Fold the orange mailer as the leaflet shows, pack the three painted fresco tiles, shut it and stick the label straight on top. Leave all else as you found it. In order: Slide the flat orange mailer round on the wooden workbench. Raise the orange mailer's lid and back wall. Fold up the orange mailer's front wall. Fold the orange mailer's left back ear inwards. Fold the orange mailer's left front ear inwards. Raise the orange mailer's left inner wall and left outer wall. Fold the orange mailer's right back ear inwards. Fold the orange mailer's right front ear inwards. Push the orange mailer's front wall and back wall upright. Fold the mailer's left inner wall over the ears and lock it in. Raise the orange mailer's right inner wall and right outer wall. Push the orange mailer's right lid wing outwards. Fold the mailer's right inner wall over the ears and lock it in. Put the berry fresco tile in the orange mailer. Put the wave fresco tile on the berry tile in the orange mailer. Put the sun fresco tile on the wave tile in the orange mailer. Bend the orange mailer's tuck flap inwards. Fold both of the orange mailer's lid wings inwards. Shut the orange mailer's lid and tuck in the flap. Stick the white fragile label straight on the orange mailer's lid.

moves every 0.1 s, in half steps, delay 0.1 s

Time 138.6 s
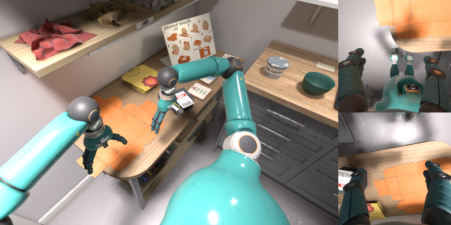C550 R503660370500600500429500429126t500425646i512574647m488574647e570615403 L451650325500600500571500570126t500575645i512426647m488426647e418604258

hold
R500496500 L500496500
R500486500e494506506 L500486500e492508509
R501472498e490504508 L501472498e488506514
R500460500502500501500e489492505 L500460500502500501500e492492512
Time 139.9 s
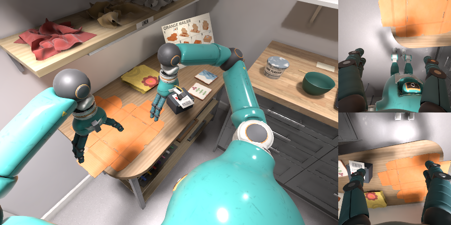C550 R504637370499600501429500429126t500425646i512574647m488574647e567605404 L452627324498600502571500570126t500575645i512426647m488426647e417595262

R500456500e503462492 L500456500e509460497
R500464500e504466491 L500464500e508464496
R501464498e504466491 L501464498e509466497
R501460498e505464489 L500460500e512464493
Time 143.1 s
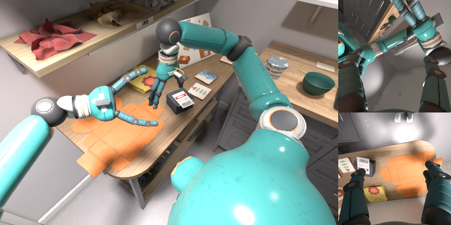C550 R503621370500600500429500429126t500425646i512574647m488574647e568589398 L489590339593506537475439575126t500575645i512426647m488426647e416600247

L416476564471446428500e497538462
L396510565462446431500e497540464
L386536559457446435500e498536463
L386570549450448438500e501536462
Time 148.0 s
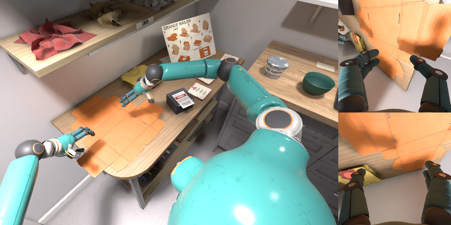C550 R463664408454584528428483433126t500425646i512574647m488574647e565613398 L418671351529575560453566441067t500543646i512459646m488459646e418627243

R475544527506502509500 L478522522t500496500i500505500m500505500
R473542525507500512500 L478522522t500495500i500505500m500505500
R476544525507502512500 L476524522t500495500i500505500m500505500
R476544525506502509500 L476524522t500495500i500505500m500505500
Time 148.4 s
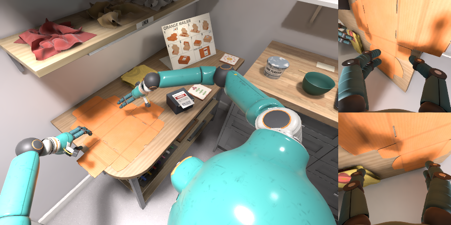C550 R458672413449580531428480433126t500425646i512574647m488574647e563620397 L414676355529574560453566441061t500541646i512462646m488462646e420630250

R477540523506502509500 L479522520t500495500
R486524514 L487514513t500488498i500509499m500509499e502500518
Lt500474492i500519495m500519495e499496504
R500498500 Lt500501500i500499500m500499500
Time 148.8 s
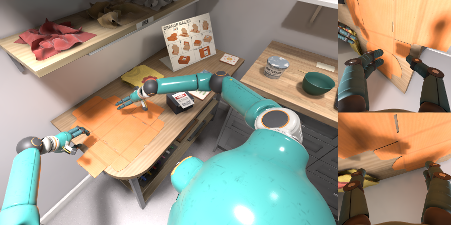C550 R452682419444575535429478433126t500425646i512574647m488574647e560627395 L409681360529574560453566441046t500532645i512469646m488469646e422631256

hold
hold
hold
R493530493500498500500 L507530504
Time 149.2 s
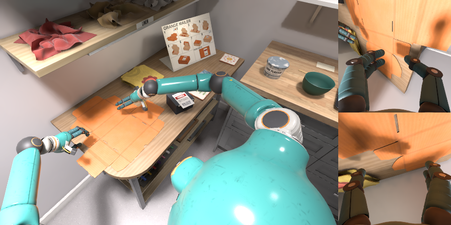C550 R452682419444575535429478433126t500425646i512574647m488574647e560627395 L409681360529575560453566441044t500531645i512470646m488470646e422631256

R489558488 L512560508500498500500
R493562488 L512562508
R498536496 L504536505
R499518497 L503516499
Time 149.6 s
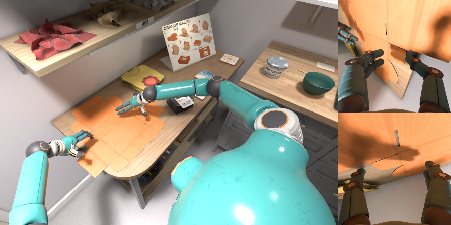C550 R451690417444575535429478433126t500425646i512574647m488574647e558632393 L410689361529575560454566441047t500533645i512469646m488469646e424636258

L501512498
R503512499 Lt500504501
L502508501t500506502
R504510498 L504506501t500508502
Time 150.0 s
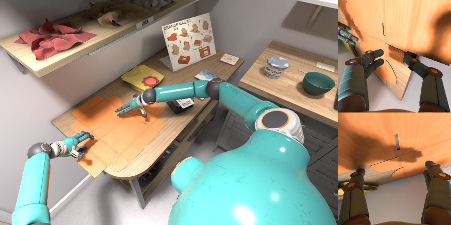C550 R450692416444574536430479432126t500424645i512574647m488574647e557632392 L410692361528574561453566441042t500528644i512468646m488468646e425636259

R505506489t500501501 L512502501
R506504480 L520500499501500498500t500509502
R506502484t500502501 L517500497t500510502
Rt500503501
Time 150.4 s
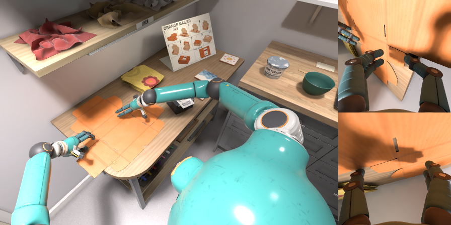C550 R451692415444574536430480432126t500423645i512574647m488574647e558633392 L412691361528574561453566441044t500529645i512468646m488468646e424637257

Lt500509502
Rt500503501
hold
Rt500503501 Lt500508501 B499503498
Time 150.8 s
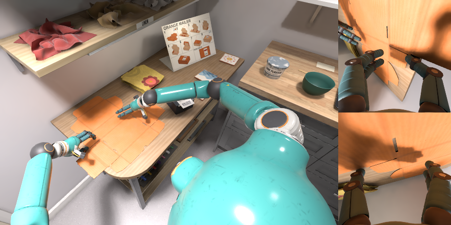C550 R451692414444575536429479432126t500424645i512574647m488574647e558633392 L413690361528574561454566441047t500532646i512468646m488468646e424637256

B497508494
Rt500503501 Lt500508501 B495514489
B493520485
B491525482
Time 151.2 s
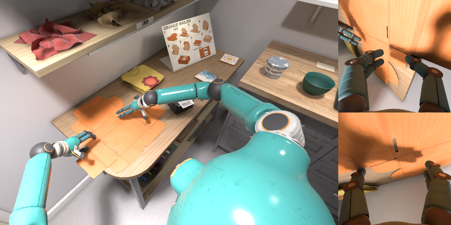C550 R452692413444574537428479433126t500426646i512574647m488574647e559633389 L413690361529574561452566442047t500532646i512468646m488468646e422637255

Rt500501500 B490528479
B489531476
B488534474
Lt500509500 B487536473
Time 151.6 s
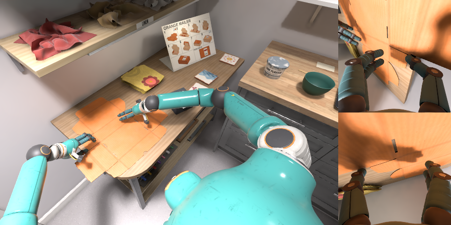C550 R456692407447574540424479438126t500427646i512574647m488574647e561633376 L414690358533574559449566445047t500532646i512468646m488468646e416637252

Rt500499500 B487536473
B488535473
B489533474
Lt500502500 B489531476
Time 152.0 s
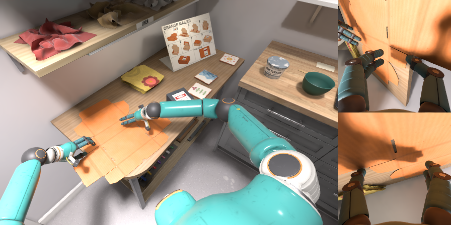C550 R460692398450574544419479445126t500425646i512574647m488574647e562633360 L414691353538574556445566450051t500536646i512468646m488468646e408637248

Lt500495500 B490528479
Lt500493499 B492523482
Lt500495500 B494518486
R502504501499500502500 Lt500497500 B495513490
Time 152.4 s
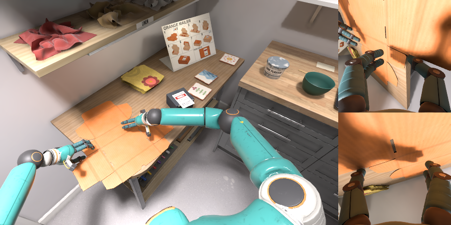C550 R463692392453575547416479450126t500425646i512574647m488574647e562633347 L414691349541574553442566453050t500536646i512468646m488468646e401637245

B497508494
hold
hold
hold
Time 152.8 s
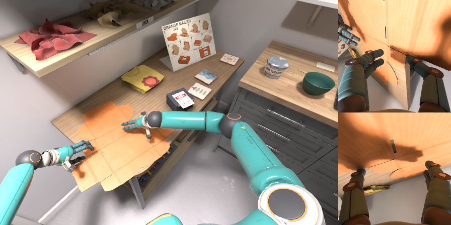C550 R464692390454574548415479452126t500425645i512574647m488574647e562633343 L413691348543574552441566455047t500533645i512468646m488468646e398637244

hold
Rt500499500
hold
hold
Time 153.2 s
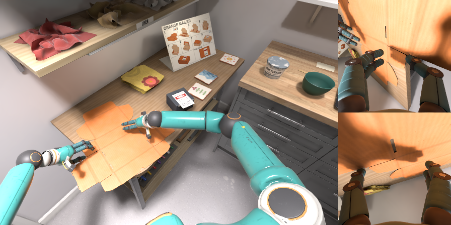C550 R464692390454574548415479452126t500425646i512574647m488574647e562633343 L414691348543574552441566454047t500533645i512468646m488468646e398637244

R523500484500504500500 L517500492500504500500
R546500468500508500500 L534500485500508500500
R554500462499510502500 L542500480500510500500
R553500461499510502500t500501500 L543500483500510500500
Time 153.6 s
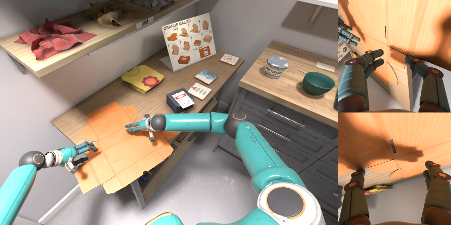C550 R470692385456574550413479455126t500424646i512574647m488574647e567633343 L418691346544574550439566457047t500533646i512468646m488468646e398637243

R552502462499510502500 L541502482500510500500
R552504462499508502500t500501499 L541502482500510500500
R553504461500508500500 L541502482498510499500
R551504464500510500500t500499499 L542502485498508499500
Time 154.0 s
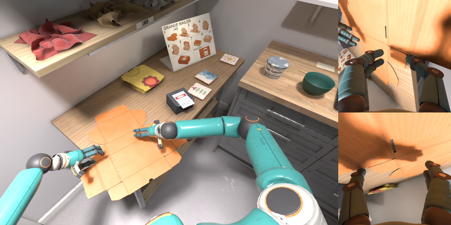C550 R482692377459574553411478461126t500426645i512574647m488574647e579635341 L427691342547574547435566461049t500534646i512468646m488468646e397638240

R531502480 L530502491500506500500
Lt500496499
R502502501t500498500 Lt500495499
Lt500494499
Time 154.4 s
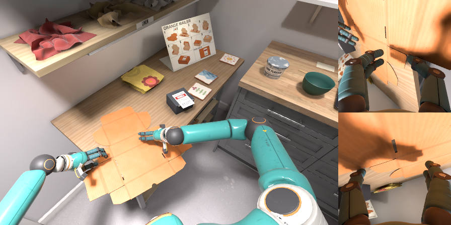C550 R487692373460574554409478464126t500426645i512574647m488574647e585635340 L430691340548575545433565463051t500536645i512468646m488468646e396638239

R501498496 L507498507t500493500
R503480473497498498500 L492480526
R502462446494496494500 L475460548502500497500t500497500
R501470423493492488500e489478509 L468458570507498493500t500492499i500504500m500504500
